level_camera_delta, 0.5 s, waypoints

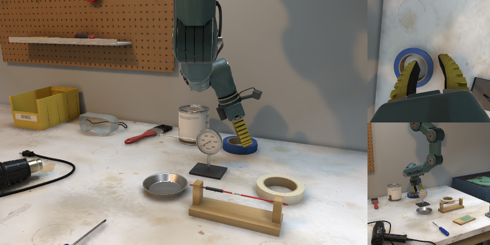R 193 352 956, 39 92 1, 3 0 -100, 48. Base. Camera 398, 0 29 96, 100 0 0

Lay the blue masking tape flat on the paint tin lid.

R499533500500500500499
